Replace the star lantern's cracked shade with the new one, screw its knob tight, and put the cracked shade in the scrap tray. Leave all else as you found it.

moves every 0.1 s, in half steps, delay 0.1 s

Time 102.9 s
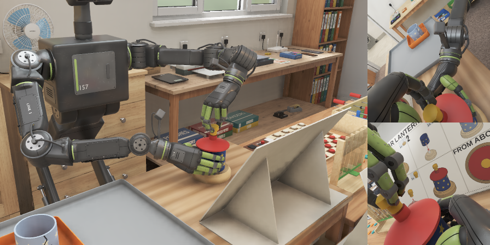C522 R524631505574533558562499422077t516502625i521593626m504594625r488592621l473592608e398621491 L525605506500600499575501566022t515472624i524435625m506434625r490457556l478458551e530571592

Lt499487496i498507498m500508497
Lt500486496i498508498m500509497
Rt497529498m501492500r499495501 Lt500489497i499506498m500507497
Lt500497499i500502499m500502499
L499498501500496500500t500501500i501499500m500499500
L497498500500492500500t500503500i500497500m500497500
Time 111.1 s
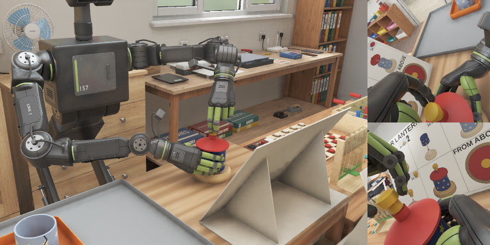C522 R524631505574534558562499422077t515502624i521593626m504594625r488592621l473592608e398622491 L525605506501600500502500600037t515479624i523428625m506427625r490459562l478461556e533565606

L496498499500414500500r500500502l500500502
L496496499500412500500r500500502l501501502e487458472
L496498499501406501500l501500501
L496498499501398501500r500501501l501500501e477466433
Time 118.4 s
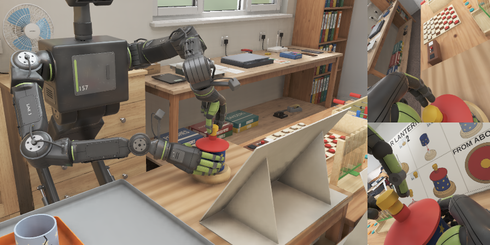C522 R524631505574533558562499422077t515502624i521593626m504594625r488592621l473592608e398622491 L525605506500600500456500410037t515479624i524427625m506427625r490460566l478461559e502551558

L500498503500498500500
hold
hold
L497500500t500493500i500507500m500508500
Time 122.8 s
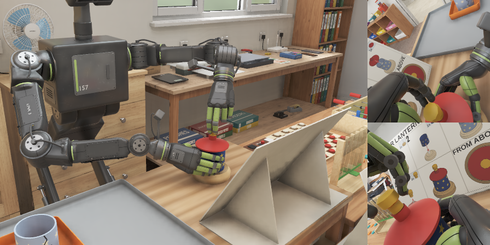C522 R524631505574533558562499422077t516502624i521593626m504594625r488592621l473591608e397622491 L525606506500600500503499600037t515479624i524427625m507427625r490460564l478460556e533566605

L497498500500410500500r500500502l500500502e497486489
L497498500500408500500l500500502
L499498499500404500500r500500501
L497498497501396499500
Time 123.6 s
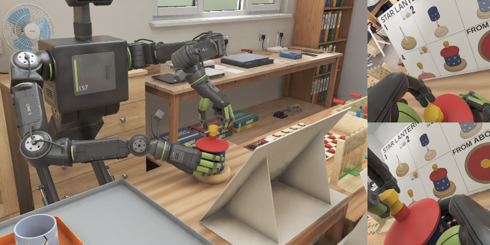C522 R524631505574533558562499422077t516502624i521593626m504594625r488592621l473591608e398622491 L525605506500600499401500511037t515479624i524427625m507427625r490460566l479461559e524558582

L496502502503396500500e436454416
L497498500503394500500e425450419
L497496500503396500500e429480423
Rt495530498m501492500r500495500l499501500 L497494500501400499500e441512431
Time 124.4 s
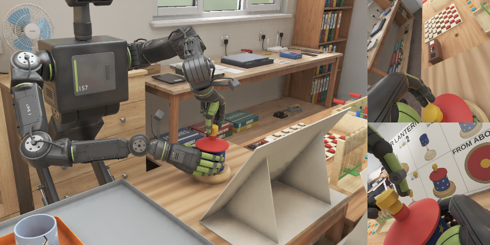C522 R524631505574533558562499422077t516502625i522593626m505594625r488592621l473591608e398622491 L525606506500600500459500409037t515479624i524427625m507427625r490460566l478461560e501551557

L500500503501462501500e453510463
L497498500500472500500e462510471
L497496500499488499500
hold
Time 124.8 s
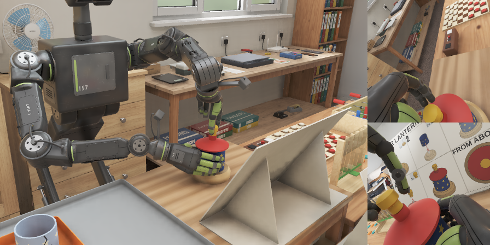C522 R524631505574533559562499422077t516502625i522593626m505594625r488592621l473591608e398622491 L524606505500600500478500402037t515479624i524427625m507427625r490460566l478461560e494552552

hold
hold
L499500501t500489500i500511500m500511500
L497500500500502500500
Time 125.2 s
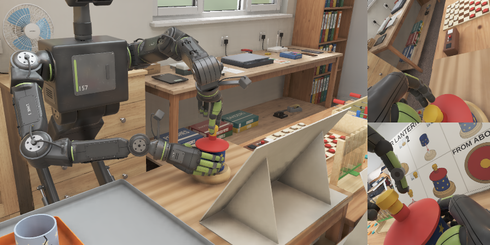C522 R524631505574533558562499422077t516502625i522593626m505594625r488592621l473591608e398622491 L525606506500600500478500402032t515477624i524430625m507430625r490460566l478461560e494552552

L497500500500504500500t500489500i500512500m500512500
L499498501500506500500t500495498i499501499m500500499r500500499
L499500501501510501500t501484494i498507497m499506496r500500497l501500498
L499500501500516500500t502472489i498512495m499511494
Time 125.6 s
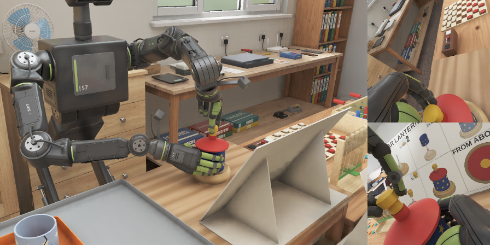C522 R524631505574533558562499422077t516502625i522593626m505594625r488592621l473591608e398622491 L525606506500600500473500404024t516473624i524434625m506434625r490460565l479461559e494551552

L499498501500526500500t502471489i498514495m499512494r500500497l501500497e514480518
L500498503499538501500t502471489i498516494m500514494r500500497
L500498503499564501500i498516495r500500497l501500498e539468543
L500498503500590500500r500500497l500500498e557468562
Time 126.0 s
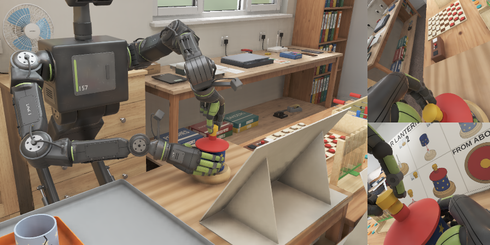C522 R524631505574533558562499422077t516502625i522593626m505594625r488592621l473591608e398622491 L524606506499600501444500417022t515472624i524435625m507435624r490460561l479461556e499545558

L500498503497602500500m499513495r500500497l500500498e562470572
L499498501497606500500e562482577
L500498500499610499500i497515495r500499497l500499498
L500498500499608499500
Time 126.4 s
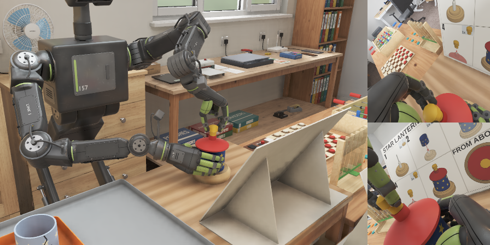C522 R524631505574533558562499422077t516502625i522593626m505594625r488592621l473591608e398622491 L525606506500600500402500482022t515472624i525435625m506435625r490460558l479460554e513540575

L499498501499608501500
L499498501499604501500r499499499l500499498e546504587
L497496500499580499500
L497496500499552499500
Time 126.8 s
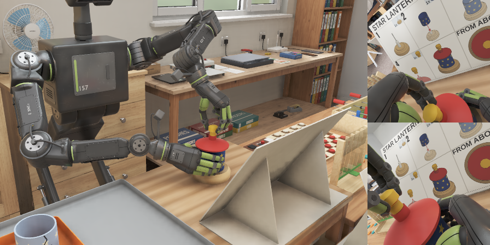C522 R524631505574533558562499422077t516502625i522593626m505594625r488592621l473591608e397622491 L525606506501600500415500553022t515472624i524435625m506435625r490459557l478459551e522540592

L499498499499538501500t503471489r500498499
L499496499499536501500
L497496500500536500500
L497496500500536500500
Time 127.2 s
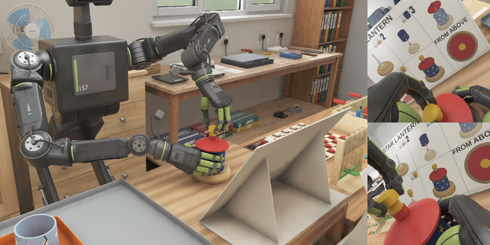C522 R524631505574533558562499422077t516502625i522593626m505594625r488592621l473591608e397622491 L525606506501600500434500575022t516472624i524435625m506436625r490457556l478459551e526544599

L497496500500536500500
L497496500499536501500e508510518
L497496500499536501500
L496496499500536500500t500471489
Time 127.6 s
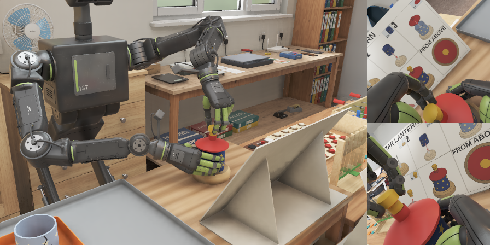C522 R524631505574533558562499422077t516502625i522593626m505594625r488592621l473591608e397622491 L525606506500600500456500590021t517472624i524435625m506436625r490457556l478459551e528546603

L497496500500536500500
L497496500499536499500
Rm499492500l500501500 L497496500497536500500
L497496500500536500500
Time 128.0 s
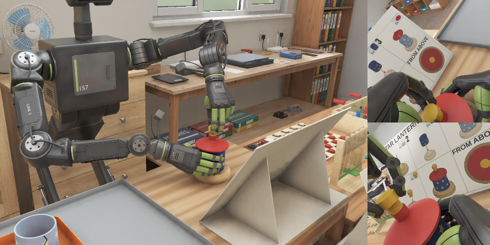C522 R524631505574533558562499422077t516502625i522593626m505594625r488592621l474592608e397622491 L525606506500600500482500598021t517472624i524434625m506436625r490457556l478459551e530551606

L497498500500536500500
L497496500500536500500
L497496500500528500500t498471488m500511495
L496496502500518500500
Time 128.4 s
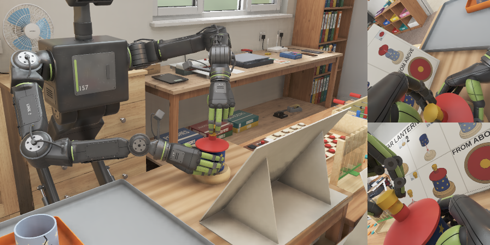C522 R524631504574533558562499421077t516501625i521593626m504594625r488592621l474592608e397622491 L525606506500600500506500600021t519472624i524434625m506437624r490457556l478459551e531555606

L496496502500514500500e500502497
L496496499500514500500t496472489i498517494
L496496499500514500500
L496496502500512500500
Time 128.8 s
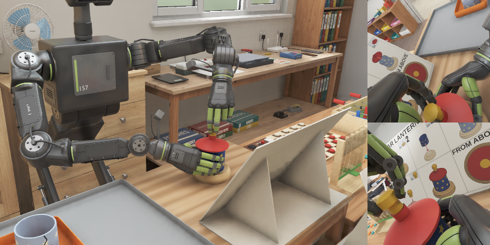C522 R524631504574533558562499421077t516501625i521593626m504594625r488592621l474592608e397622491 L525606506500600500515500599021t519471624i524434625m506436625r490457556l478459551e531556605

L496496502500512500500t495472489
L496496502500514500500
L494496500500514500500
L497498500500514500500
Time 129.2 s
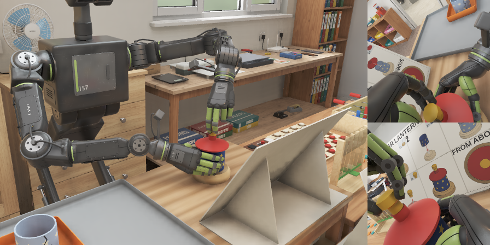C522 R524631504574533558562499421077t516501625i521593626m504594625r488592621l474592608e397622491 L525606506500600499524500597021t518471624i524434625m506436625r490457556l478459551e532558605

L496496502500514500500t494472489
L496496502500514500500
L497498500500514500500
L496496502500512500500t493472489
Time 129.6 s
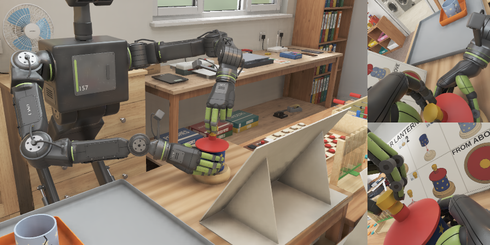C522 R524631504574533558562499421077t516501625i521593626m504594625r488592621l474592608e397622491 L525606506500600499533501594021t518471624i524434625m506436625r490457556l478459551e532560604

R497498500500500500500 L497498500500496500500
hold
Rt495530498l499499500
hold
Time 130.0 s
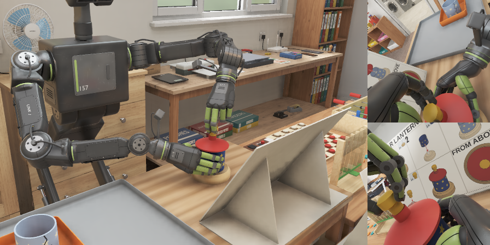C522 R524631504575533558561499421077t515501625i521593626m504594625r488592621l473592608e397623492 L525606505500600499531501595021t517471624i525434625m506436625r490457556l478459551e532560604

hold
Rt497517500i500491501m500496500r500497500 L499498501500498500500t495484495i498509498m500507498
Rt500502500i500499500m500499500r500499500 L499498501500494500500t499499500i500501500m500501500
R499498501t500498500i500502500m500502500r500502500l501501500 L499498501500492500500t500502500i500498500m500498500
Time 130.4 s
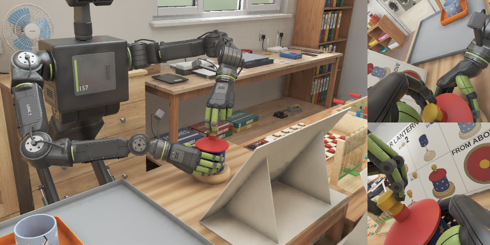C522 R524631504575533558561499421078t515500624i521593626m504594625r488592621l473591608e397623492 L525606505500600499528501596023t517472624i525433626m505435625r490457556l478459551e532559604

Rt500496500i500504500m500504500r500504500l500503499 L497498500500492500500t500504500i500496500m500496500
Rt499491500i500508500m500509500r500509500l500510496 Lt499509500i500492500m500491500r500501502l500501501
R496496499t500489498i500508499m500511500r500511500l499513493 L497494500t498520500i499481500m500480500r500502504l500501503
R484494491i500507499r500507500l498512494 L497478500t498516500i499485500m501484500r500503505
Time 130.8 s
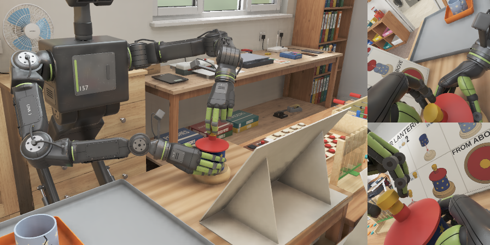C522 R524631504574534558562499421096t515490624i521603625m504603625r488601621l474599605e397622491 L525606505500600499525501597044t516483624i525423626m505424625r490458558l478460552e532559605

R471494479t500497499r500505500l498506497 L496460502r500501506l501501505
R454494467r500503500l499502499 L495438506
R442492456 L496420513r500500504l500500503e492466506
R432488447 L496418537l500500502
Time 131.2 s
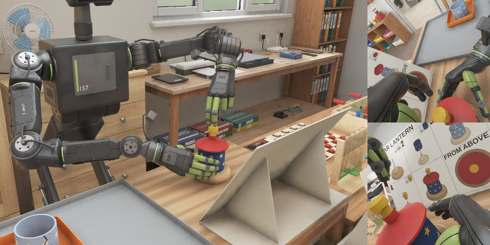C522 R515630497575533558561499421096t515487623i521606624m504607625r487606621l472605602e388620486 L525593507500600499525501597063t515493624i524414626m506415625r490459564l478460557e531554606

R426482444 L495428563t500499500r500500502
R429466447 L496442580r500500501l501500501
R437448451 L496454585l501500501
R444438458 L496464577
